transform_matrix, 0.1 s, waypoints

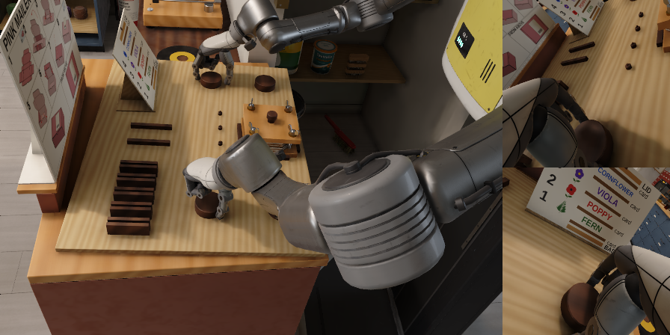R 585 -403 30, 0 0 -100, 98 -18 0, 45, tips 12 8 134, 16 92 135, 7 47 80, -11 43 71. L 576 63 32, -1 0 -100, -71 71 0, 37, tips 12 -12 134, 18 -80 135, 7 -49 67, -11 -46 60. Base. Camera 580 687 735, -10 -72 -69, -99 3 11
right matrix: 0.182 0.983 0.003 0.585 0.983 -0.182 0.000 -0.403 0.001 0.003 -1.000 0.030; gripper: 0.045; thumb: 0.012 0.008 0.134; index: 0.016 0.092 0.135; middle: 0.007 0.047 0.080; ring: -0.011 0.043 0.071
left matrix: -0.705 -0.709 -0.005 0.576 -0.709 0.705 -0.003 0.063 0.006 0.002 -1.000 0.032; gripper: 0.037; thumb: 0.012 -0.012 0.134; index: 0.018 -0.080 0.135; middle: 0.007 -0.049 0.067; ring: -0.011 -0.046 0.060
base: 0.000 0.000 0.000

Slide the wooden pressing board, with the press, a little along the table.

right matrix: 0.189 0.982 0.004 0.586 0.982 -0.189 0.001 -0.404 0.002 0.004 -1.000 0.030; gripper: 0.033; thumb: 0.013 0.018 0.134; index: 0.016 0.085 0.135
left matrix: -0.702 -0.712 -0.004 0.578 -0.712 0.702 -0.003 0.062 0.005 0.000 -1.000 0.031; gripper: 0.022; thumb: 0.011 -0.038 0.130; index: 0.020 -0.056 0.129; middle: 0.007 -0.048 0.068; ring: -0.011 -0.046 0.061
